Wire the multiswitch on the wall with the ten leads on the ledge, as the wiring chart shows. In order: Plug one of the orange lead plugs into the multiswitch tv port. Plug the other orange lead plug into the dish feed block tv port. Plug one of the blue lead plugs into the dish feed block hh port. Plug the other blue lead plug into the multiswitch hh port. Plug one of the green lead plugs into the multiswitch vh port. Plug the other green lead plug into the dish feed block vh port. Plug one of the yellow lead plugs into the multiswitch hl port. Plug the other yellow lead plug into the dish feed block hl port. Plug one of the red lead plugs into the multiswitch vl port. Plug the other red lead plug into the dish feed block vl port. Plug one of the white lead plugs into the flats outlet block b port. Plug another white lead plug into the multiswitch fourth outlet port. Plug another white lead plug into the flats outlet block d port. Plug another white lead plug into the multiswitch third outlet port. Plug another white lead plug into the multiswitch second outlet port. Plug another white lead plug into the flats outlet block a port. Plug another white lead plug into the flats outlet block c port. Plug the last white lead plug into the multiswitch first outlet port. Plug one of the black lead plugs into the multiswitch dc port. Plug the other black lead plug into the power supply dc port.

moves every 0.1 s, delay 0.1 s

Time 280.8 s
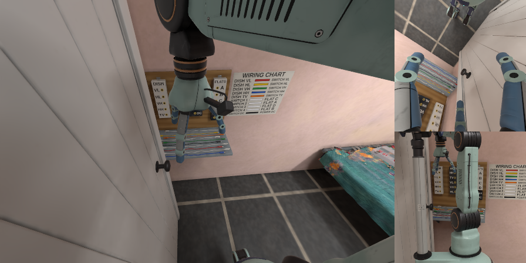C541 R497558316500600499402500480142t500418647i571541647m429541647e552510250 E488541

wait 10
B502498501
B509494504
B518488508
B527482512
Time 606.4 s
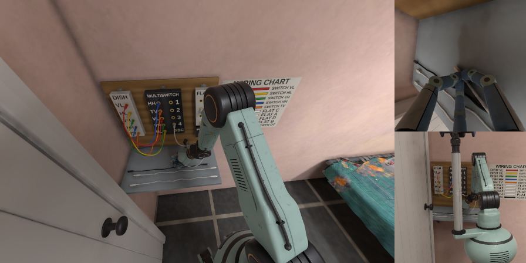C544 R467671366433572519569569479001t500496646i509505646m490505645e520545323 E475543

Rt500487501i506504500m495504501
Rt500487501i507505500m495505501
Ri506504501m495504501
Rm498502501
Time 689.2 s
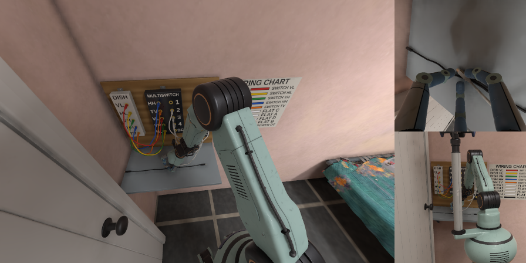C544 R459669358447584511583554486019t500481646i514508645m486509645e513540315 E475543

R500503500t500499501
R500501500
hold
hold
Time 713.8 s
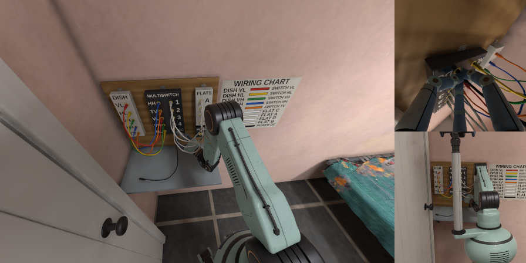C544 R473635389426472561444475421000t500499642i509503646m491503646e522566336 E475543

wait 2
Rt500515488i469485474m531485474
Rt500502498i485493490m516494490
Rt500489503i500503499m500503499
Rt500487504i504505501m496505501
Ri504506501
hold
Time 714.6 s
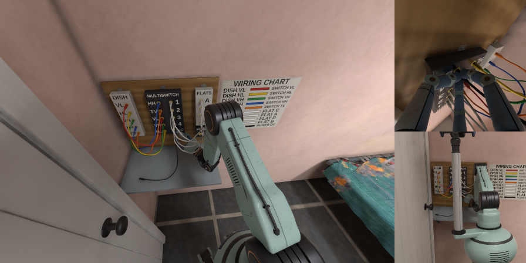C544 R473635388426472561444475421007t500489645i511505646m489505646e522566336 E475543

Rm499503501
Rt500501500i500501500m500501500
Rt500501500i499500500
Ri499499500m501499500
Rt500499500i500500499m499500500
R501500498
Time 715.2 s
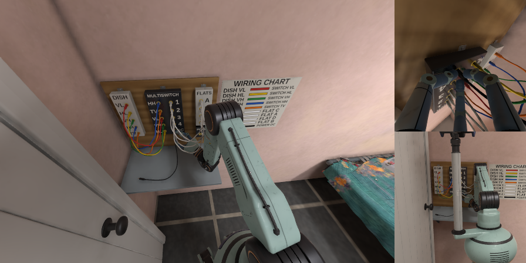C544 R473635388426472561444475421013t500486646i513507647m487507647e522566336 E475543

R502501495t500496500i502501499m497502499
R504502494i502501500m498502500
R506502495t500496500i503502500m497502500
R507503496t500496500i504503500m496503500
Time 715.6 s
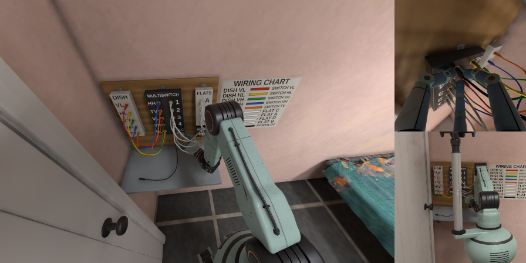C544 R474635386426472561444475421019t500482646i515509646m485509646e522566336 E475543

R508503496501500499500
R511506497503499497500
R514508497505498494500
R516511498507496490500
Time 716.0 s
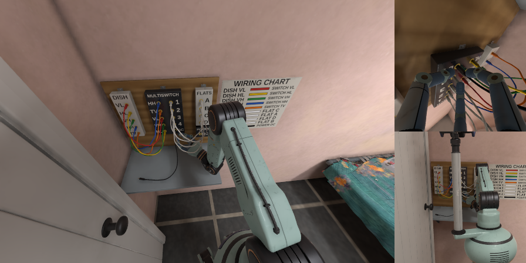C544 R479638385424473559444481419026t500479646i518511646m482511646e526568338 E475543

R516512498509495487500
R514512497510495486500
R512511495510495486500
R512511492511495486500
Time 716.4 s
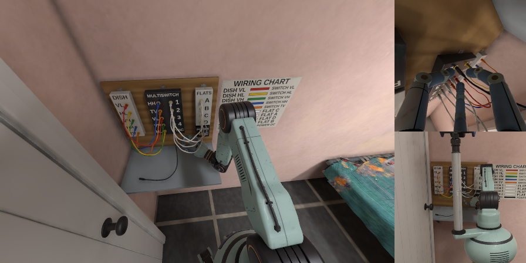C544 R485643383415482550448504415026t500479646i518511646m482511646e536568340 E475543

R512512488511494486500
R511513482510494486500
R511514477511494486500
R510515472511493486500
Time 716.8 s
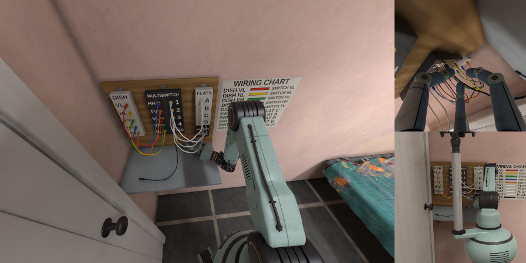C544 R490649375409493541459529413026t500479646i518511646m482511646e543567340 E475543

R509515467511493486500
R506514461510493487500
R503512457510492488500
R497509453511491487500
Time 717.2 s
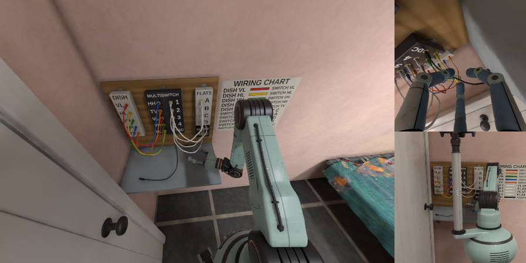C544 R492656358405506531475549416026t500479646i518511646m482511646e547565340 E475543

R491506453511491487500
R483503455510490488500
R477500459510490488500
R472499464511490488500
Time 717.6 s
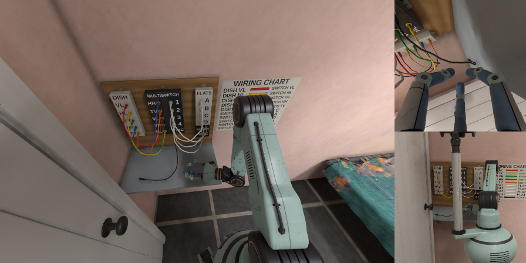C544 R486658338404520521497565424026t500479646i518511646m482511646e541558336 E475543

R467499469511491488500
R463499474511491488500
R461500478511491488500
R461501484512493488500
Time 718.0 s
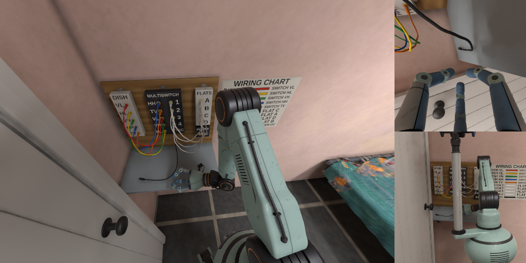C544 R470658327407535512519575437026t500479646i518511646m482511646e524550328 E475543

R460501489513494487500
R461501494512494487500
R462502499512495487500
R462504506513496487500
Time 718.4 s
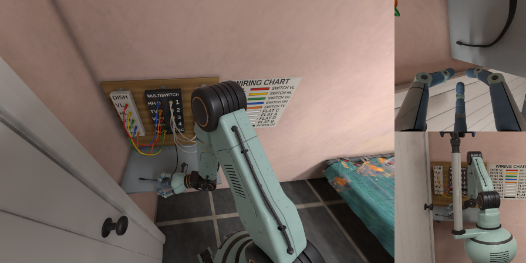C544 R453659324414550512540580454026t500479646i518511646m482511646e510541314 E475543

R462506513513496487500
R462509520512496488500
R462511525512495488500
R466512526511496488500
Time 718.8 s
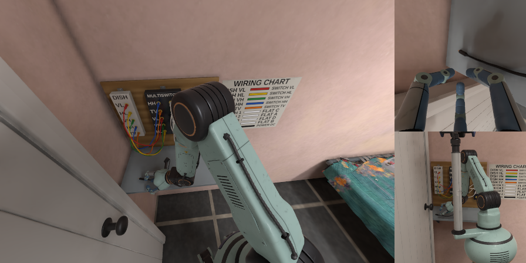C544 R436664332423562516557577472026t500479646i518511646m482511646e502540307 E475543

R472511524509497490500
R482510517506498494500
R491507509503500497500
R497504504
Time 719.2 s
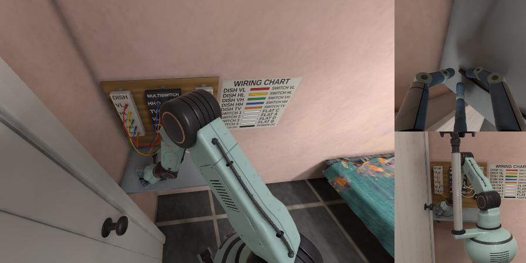C544 R428668339430568520565573481026t500479646i518511646m482511646e497544307 E475543

R499501501501500500500
R500500500
hold
Rt500501500i500499500m501499500
R498501499500498498500t500503499i497498499m503498499
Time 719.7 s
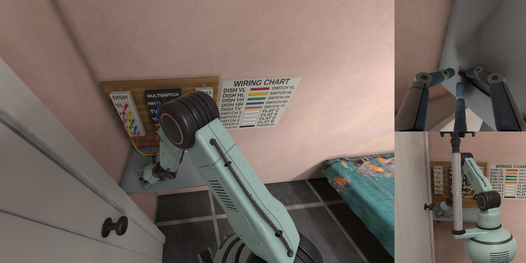C544 R427668340430568521565573482026t500479646i518511646m482511646e497544307 E475543

R496502498499496496500t500501500i500499500m501499500
R497504498499496497500t500503499i497498499m503498499
R499506500499497498500t500499501i501500501m499500501
R500505501499499498500
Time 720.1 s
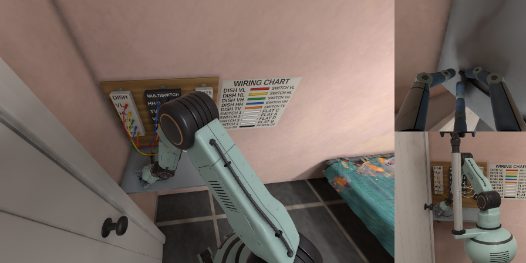C544 R426670339431571517569570484021t500482646i516509646m484509646e496545307 E475543

R500502500499500499500
hold
hold
R500501500t500504500i497498500m503498500
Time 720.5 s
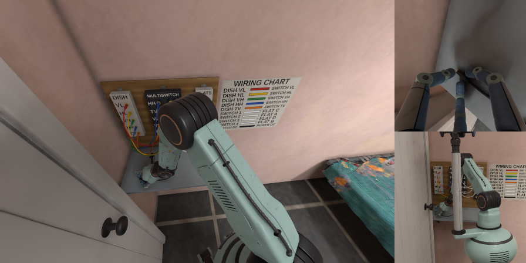C544 R426671339432572515570569484024t500480647i517510647m483510647e496545307 E475543

Rt500505500i496498500m505498500
R499502500t500506500i495498500m505498500
Rt500506500i495498500m505497500
Rt500505500i495497500m505497500
